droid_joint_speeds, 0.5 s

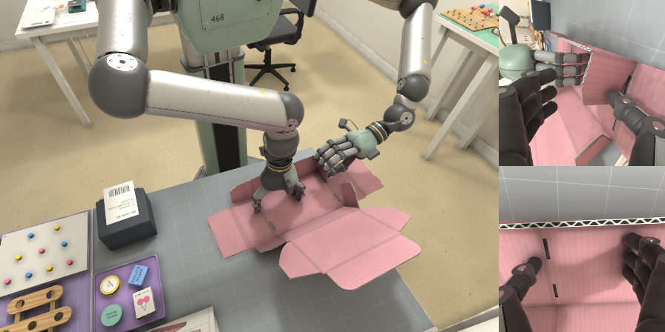R joints 87 20 -108 97 -71 -5 76, 485 -66 20, 0 1 -100, -1 100 1, 99, tips 0 -59 145, 23 58 147, 0 58 147, -23 58 146. L joints 63 56 -93 98 -26 33 43, 485 91 68, -3 -90 -44, 0 44 -90, 60, tips 0 40 145, 23 -38 147, 0 -38 147, -23 -38 147. Torso joints 734. Base. Camera 847 -313 686, -58 27 -77, 45 89 -2

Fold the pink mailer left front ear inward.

[0.00, 0.00, 0.00, 0.00, 0.00, 0.00, 0.00, 0.22, 0.000, -0.002, 0.000, 0.000, 0.002, 0.001, 0.000, 0.000, 0.000, 0.000, 0.000, 0.000, -0.04, -0.11, 0.05, 0.04, 0.02, -0.15, 0.06, 0.52, 0.000, 0.000, 0.000, 0.000, 0.000, 0.000, 0.000, 0.000, 0.000, 0.000, 0.000, 0.000, 0.000, 0.000, 0.000, 0.000]
